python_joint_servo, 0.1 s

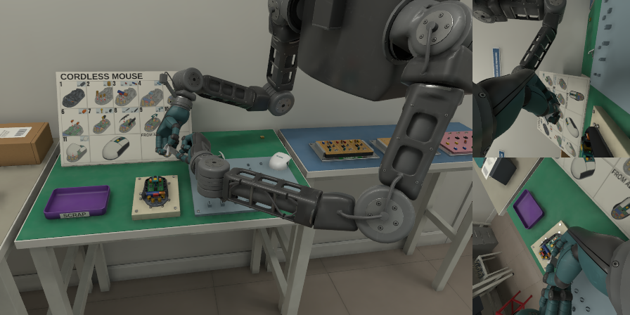R joints -13 13 3 125 39 -80 93, 439 -170 127, 24 90 -36, 43 -44 -79, 9, tips 17 29 106, 18 63 108, 6 43 71, -10 41 63. L joints 22 18 -56 91 111 -41 -136, 404 -161 116, 42 -79 -45, 65 61 -45, 0, tips 15 -39 125, 16 -55 126, 6 -44 70, -10 -41 61. Torso joints 424. Base. Camera 651 636 587, -40 -77 -50, -90 44 5
right.servo_j([-0.233, 0.226, 0.055, 2.184, 0.681, -1.393, 1.618])
right.gripper.move(0.009)
right.move_thumb(0.017, 0.029, 0.106)
right.move_index(0.018, 0.063, 0.108)
right.move_middle(0.006, 0.043, 0.071)
right.move_ring(-0.010, 0.041, 0.063)
left.servo_j([0.381, 0.311, -0.975, 1.585, 1.942, -0.715, -2.380])
left.gripper.move(0.000)
left.move_thumb(0.015, -0.039, 0.125)
left.move_index(0.016, -0.055, 0.126)
left.move_middle(0.006, -0.044, 0.070)
left.move_ring(-0.010, -0.041, 0.061)
torso.move(0.424)
base.move(0.000, 0.000, 0.000)

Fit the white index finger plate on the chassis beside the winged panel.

right.gripper.move(0.008)
right.move_thumb(0.017, 0.030, 0.105)
right.move_index(0.018, 0.061, 0.107)
left.servo_j([0.374, 0.307, -0.968, 1.581, 1.951, -0.721, -2.395])
left.gripper.move(0.005)
left.move_thumb(0.015, -0.033, 0.125)
left.move_index(0.015, -0.061, 0.126)
left.move_middle(0.006, -0.044, 0.072)
left.move_ring(-0.010, -0.041, 0.063)
